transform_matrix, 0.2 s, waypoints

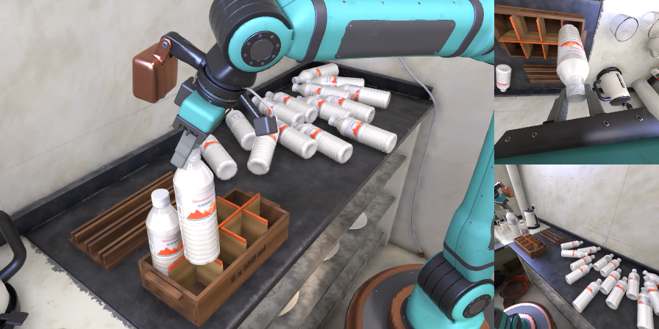R 567 395 341, 46 3 -89, -8 100 0, 31. Camera 265 850 676, 33 -76 -55, -91 -41 1
matrix: -0.887 -0.076 0.456 0.567 -0.069 0.997 0.032 0.395 -0.457 -0.003 -0.890 0.341; gripper: 0.031

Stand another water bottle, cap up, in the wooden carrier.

matrix: -0.887 -0.078 0.455 0.565 -0.070 0.997 0.035 0.412 -0.456 -0.001 -0.890 0.342; gripper: 0.021
